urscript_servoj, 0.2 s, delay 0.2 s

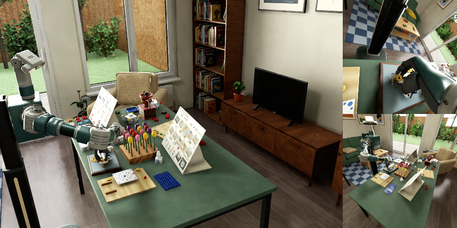R joints 77 42 -102 102 115 -71 -94, 380 -68 841, -1 0 -100, -81 59 0, 18, tips 13 30 124, 24 63 125, 6 62 125, -10 40 61, -21 40 55. Torso joints 705. Base. Camera 90 -1713 1787, 39 84 -38, 90 -43 -4
servoj([1.3367, 0.7251, -1.7743, 1.7745, 1.9991, -1.2314, -1.6319])
rq_move(207)
set_thumb([0.013, 0.030, 0.124])
set_index([0.024, 0.063, 0.125])
set_middle([0.006, 0.062, 0.125])
set_ring([-0.010, 0.040, 0.061])
set_little([-0.021, 0.040, 0.055])
set_torso([0.705])
set_base([0.000, 0.000, 0.0000])

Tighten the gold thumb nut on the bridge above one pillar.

servoj([1.3986, 0.4788, -1.8542, 1.6939, 1.8903, -1.6141, -2.2285])
rq_move(204)
set_thumb([0.014, 0.030, 0.124])
set_middle([0.006, 0.064, 0.125])
set_little([-0.021, 0.040, 0.056])
set_base([0.000, 0.000, 0.0004])
